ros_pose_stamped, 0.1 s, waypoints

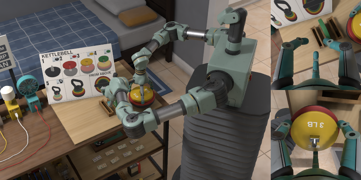R 491 -14 905, 1 0 -100, 48 -88 0, 132, tips 0 -77 147, 62 34 148, -65 36 148. L 608 145 970, 48 -38 -79, -59 -80 3, 46, tips 0 31 146, 27 -16 147, -26 -15 146. Base. Camera -120 1348 2202, 33 -69 -65, -92 -40 -4
right_pose: {position: {x: 0.4913, y: -0.0144, z: 0.9053}, orientation: {x: 0.969, y: 0.249, z: 0.002, w: 0.002}}
right_gripper: {position: 0.1322}
right_thumb: {thumb_x: 0.0000, thumb_y: -0.0770, thumb_z: 0.1471}
right_index: {index_x: 0.0618, index_y: 0.0344, index_z: 0.1484}
right_middle: {middle_x: -0.0652, middle_y: 0.0362, middle_z: 0.1476}
left_pose: {position: {x: 0.6078, y: 0.1449, z: 0.9695}, orientation: {x: 0.899, y: -0.291, z: 0.306, w: 0.113}}
left_gripper: {position: 0.0462}
left_thumb: {thumb_x: 0.0000, thumb_y: 0.0315, thumb_z: 0.1464}
left_index: {index_x: 0.0273, index_y: -0.0157, index_z: 0.1467}
left_middle: {middle_x: -0.0263, middle_y: -0.0150, middle_z: 0.1463}
base: {forward: 0.0000, left: 0.0000, turn_left: 0.000}

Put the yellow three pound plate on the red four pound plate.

right_pose: {position: {x: 0.4906, y: -0.0147, z: 0.9028}, orientation: {x: 0.970, y: 0.245, z: -0.003, w: 0.001}}
right_gripper: {position: 0.1357}
right_thumb: {thumb_x: 0.0000, thumb_y: -0.0779, thumb_z: 0.1473}
right_index: {index_x: 0.0632, index_y: 0.0346, index_z: 0.1492}
right_middle: {middle_x: -0.0664, middle_y: 0.0367, middle_z: 0.1485}
left_pose: {position: {x: 0.6081, y: 0.1442, z: 0.9700}, orientation: {x: 0.899, y: -0.291, z: 0.306, w: 0.113}}
left_thumb: {thumb_x: 0.0000, thumb_y: 0.0320, thumb_z: 0.1463}
left_index: {index_x: 0.0275, index_y: -0.0157, index_z: 0.1468}
left_middle: {middle_x: -0.0261, middle_y: -0.0150, middle_z: 0.1461}
base: {forward: 0.0000, left: -0.0004, turn_left: 0.001}
